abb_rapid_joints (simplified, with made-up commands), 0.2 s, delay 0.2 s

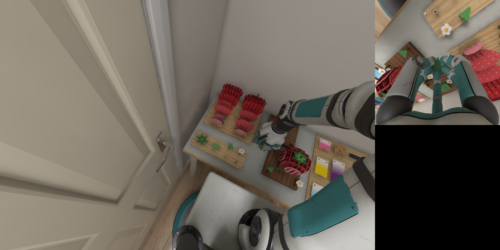R joints -8 13 133 1 34 7, 432 53 141, 0 1 -100, 100 -1 0, 17, tips 0 -17 148, 19 -4 147, 10 13 147, -10 13 146, -18 -4 148. Torso joints 710. Base. Camera 0 219 831, 44 24 -87, 48 -88 0
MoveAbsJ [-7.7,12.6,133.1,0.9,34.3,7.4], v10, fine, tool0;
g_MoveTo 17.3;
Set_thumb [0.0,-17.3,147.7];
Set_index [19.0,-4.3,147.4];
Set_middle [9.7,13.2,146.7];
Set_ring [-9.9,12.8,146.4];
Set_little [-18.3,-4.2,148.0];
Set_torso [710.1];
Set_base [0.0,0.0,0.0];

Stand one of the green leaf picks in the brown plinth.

MoveAbsJ [2.0,20.6,120.9,0.3,38.4,-1.8], v300, fine, tool0;
g_MoveTo 2.5;
Set_thumb [0.0,-10.4,144.8];
Set_index [10.0,-4.2,143.4];
Set_middle [4.9,8.1,143.6];
Set_ring [-6.0,8.7,143.6];
Set_little [-8.3,-4.4,143.9];
